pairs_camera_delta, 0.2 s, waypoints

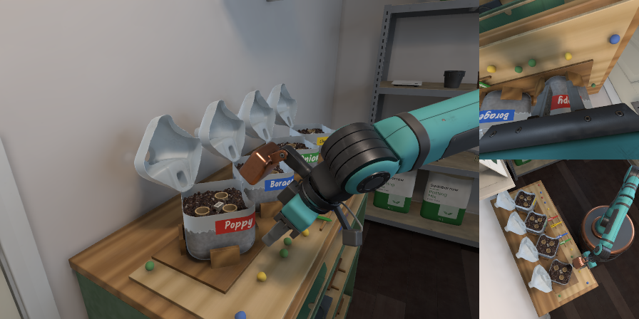R 66 143 554, -47 65 60, -55 31 -77, 29. Camera 436, -2 -93 -36

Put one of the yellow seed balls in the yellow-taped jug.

position x=-13 y=+44 z=-11 rotation rx=+2.1 ry=-3.0 rz=+2.1
